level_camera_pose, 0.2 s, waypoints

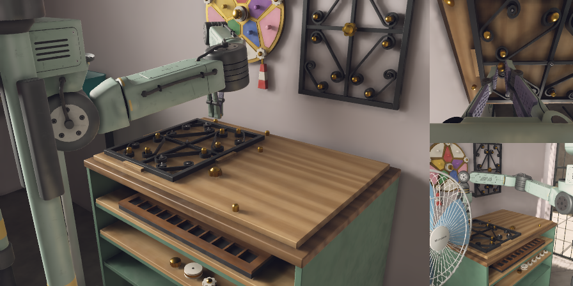R 0 380 1278, 0 100 0, -68 0 -74, 13. Base. Camera 477, -1 36 93, 100 2 0
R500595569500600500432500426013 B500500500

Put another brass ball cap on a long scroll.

R492601576500600500432500426008
